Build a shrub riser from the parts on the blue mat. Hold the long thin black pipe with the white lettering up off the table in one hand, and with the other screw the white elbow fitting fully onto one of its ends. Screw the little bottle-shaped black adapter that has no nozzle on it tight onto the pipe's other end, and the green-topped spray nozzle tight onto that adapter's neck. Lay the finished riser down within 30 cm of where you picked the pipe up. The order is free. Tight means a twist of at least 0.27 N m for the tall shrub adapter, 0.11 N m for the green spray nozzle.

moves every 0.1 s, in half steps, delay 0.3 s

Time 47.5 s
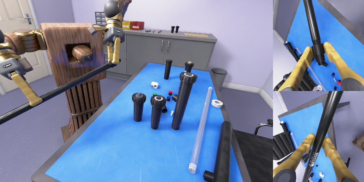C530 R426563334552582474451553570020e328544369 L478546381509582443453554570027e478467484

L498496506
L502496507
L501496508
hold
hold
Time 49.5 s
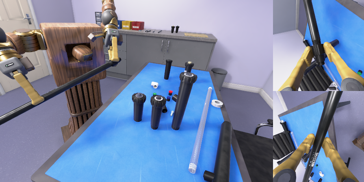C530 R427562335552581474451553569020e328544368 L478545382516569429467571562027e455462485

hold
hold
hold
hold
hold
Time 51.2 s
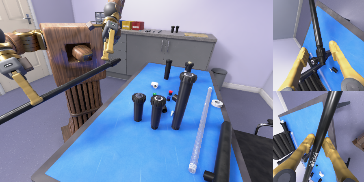C530 R426563334552581474451553569020e328544369 L470538383493571429455561565052e484466493

L583528536491514596500
L566540532492510574500
L538542516493508552500
L500536493496506532500
L472528474
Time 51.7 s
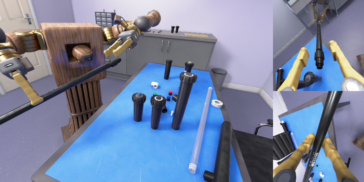C530 R427563335552581474452553570020e328544369 L478538385436538433433515572052e529518500

L457522463
L455516464499500502500e490526433
L465510474e490522440
L476506482e492520454
Le493514465
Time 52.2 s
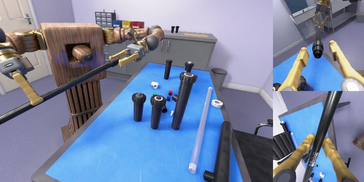C530 R426563334552581474452553570020e328544369 L477545382428524435433504575052e530527494

hold
hold
hold
L498496503500500500460
L498494503499500502460
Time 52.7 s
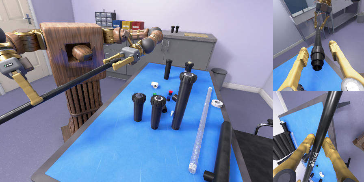C530 R426563334552581474452553570020e328544369 L474547379428524434433504574052e530529491

L498494503499500502460
L499496502498500499460
L499496502488504489500
L498496503473508475500
L498498503452516457500
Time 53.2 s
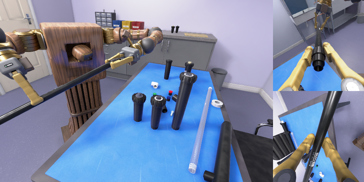C530 R426563334552581474452553570020e328544369 L473546378428523434433504574022e530529491

L498498503437520441500
L498498503420526426500
L498498503409528418500
L498498503404530411500e498554476
L498498503402532410500
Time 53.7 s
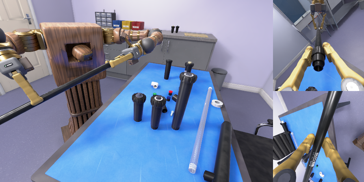C530 R426563334552581474452553570020e328544369 L473546378428523434449546573022e530532491

L499498502401532409500
L499498502401532409500
L498498503401532409500e490556473
L498498503399532408500
L498498503399532408500
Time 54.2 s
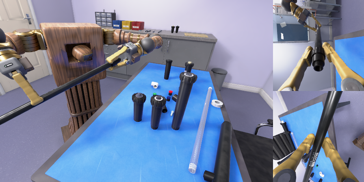C530 R426563334552581474452553570020e328544369 L473546378428523435508596526022e530540490

L498498503399532408500
L498498503401532409500
L498498503401532409500e484550471
L498498503401532409500
L498498503401532409500
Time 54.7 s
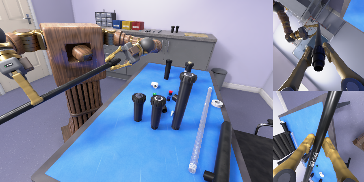C530 R426563335552581474452553570020e328544369 L473546378428523435561565456022e529548489

L499498502399532408500
L498498503399532408500e481544471
L498498503399532408500
L498498503401532409500e485530476
L499498502401532409500e489514477
